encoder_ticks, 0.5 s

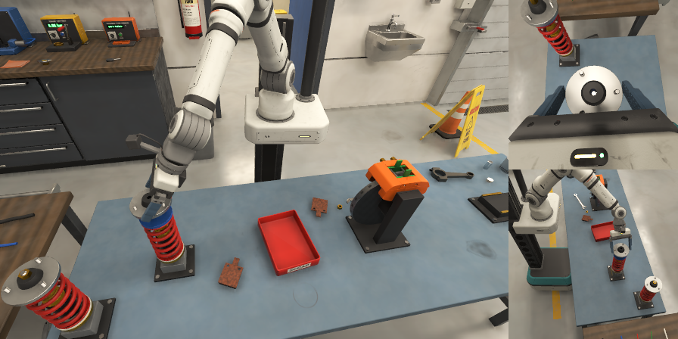R joints 24 35 96 -50 37 -88, 603 -356 1058, 12 -56 -82, -98 -21 0, 99. Torso joints 583. Base. Camera 1017 -105 1528, -74 1 -67, 1 100 1
2321,2450,3142,1475,2472,1051,99,583,0,0,2048

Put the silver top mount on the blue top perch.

2322,2462,3147,1457,2461,1072,82,583,0,0,2048
